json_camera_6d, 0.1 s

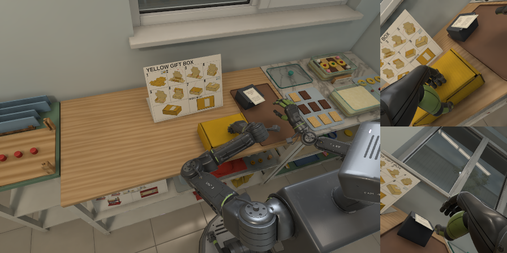R 452 -100 1146, -45 -38 80, -16 -85 -50, 31, tips 15 24 124, 21 70 125, 4 70 125, -12 71 122, -27 72 110. L 240 50 1066, -7 58 81, 24 80 -55, 49, tips 15 -15 125, 21 -79 125, 4 -80 126, -12 -79 122, -27 -82 109. Base. Camera 980, 7 -57 -82
{"right": {"position": [0.452, -0.100, 1.146], "rotation": [-0.877, 0.354, -0.325, -0.160, -0.852, -0.498], "gripper": 0.031, "thumb": [0.015, 0.024, 0.124], "index": [0.021, 0.070, 0.125], "middle": [0.004, 0.070, 0.125], "ring": [-0.012, 0.071, 0.122], "little": [-0.027, 0.072, 0.110]}, "left": {"position": [0.240, 0.050, 1.066], "rotation": [0.968, -0.154, 0.198, 0.240, 0.803, -0.545], "gripper": 0.049, "thumb": [0.015, -0.015, 0.125], "index": [0.021, -0.079, 0.125], "middle": [0.004, -0.080, 0.126], "ring": [-0.012, -0.079, 0.122], "little": [-0.027, -0.082, 0.109]}, "base": [0.000, 0.000, 0.000]}

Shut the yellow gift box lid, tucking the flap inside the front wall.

{"right": {"position": [0.452, -0.100, 1.147], "rotation": [-0.877, 0.355, -0.325, -0.161, -0.853, -0.497], "gripper": 0.031, "thumb": [0.015, 0.024, 0.124], "index": [0.021, 0.070, 0.125], "middle": [0.004, 0.070, 0.125], "ring": [-0.012, 0.071, 0.122], "little": [-0.027, 0.072, 0.110]}, "left": {"position": [0.240, 0.060, 1.073], "rotation": [0.968, -0.152, 0.200, 0.241, 0.785, -0.570], "gripper": 0.050, "thumb": [0.015, -0.014, 0.125], "index": [0.021, -0.080, 0.125], "middle": [0.004, -0.079, 0.125], "ring": [-0.012, -0.080, 0.122], "little": [-0.028, -0.082, 0.109]}, "base": [0.000, 0.000, 0.000]}
